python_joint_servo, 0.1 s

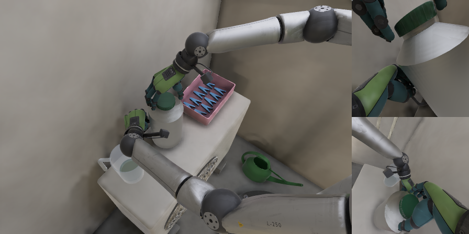R joints 73 -3 -87 49 87 -46 -22, 621 163 248, 1 0 -100, 37 93 0, 87, tips 15 -4 124, 21 97 126, 4 99 126, -13 96 122, -27 94 107. L joints 36 19 -18 42 84 -44 -65, 687 223 99, 18 -32 -93, -80 51 -33, 2, tips 15 -38 124, 21 -55 125, 4 -56 126, -12 -56 122, -28 -58 109. Camera 256 493 908, 38 -39 -84, -70 -71 1
right.servo_j([1.268, -0.053, -1.521, 0.856, 1.517, -0.803, -0.379])
right.gripper.move(0.087)
right.move_thumb(0.015, -0.004, 0.124)
right.move_index(0.021, 0.097, 0.126)
right.move_middle(0.004, 0.099, 0.126)
right.move_ring(-0.013, 0.096, 0.122)
right.move_little(-0.027, 0.094, 0.107)
left.servo_j([0.633, 0.323, -0.321, 0.733, 1.458, -0.772, -1.127])
left.gripper.move(0.002)
left.move_thumb(0.015, -0.038, 0.124)
left.move_index(0.021, -0.055, 0.125)
left.move_middle(0.004, -0.056, 0.126)
left.move_ring(-0.012, -0.056, 0.122)
left.move_little(-0.028, -0.058, 0.109)

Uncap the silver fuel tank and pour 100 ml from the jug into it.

right.servo_j([1.267, -0.026, -1.555, 0.990, 1.183, -0.784, 0.201])
right.gripper.move(0.083)
right.move_thumb(0.015, -0.003, 0.125)
right.move_index(0.021, 0.096, 0.126)
right.move_middle(0.004, 0.096, 0.126)
right.move_little(-0.027, 0.096, 0.106)
left.servo_j([0.633, 0.324, -0.322, 0.734, 1.457, -0.772, -1.125])
left.gripper.move(0.000)
left.move_thumb(0.015, -0.041, 0.124)
left.move_middle(0.004, -0.055, 0.126)
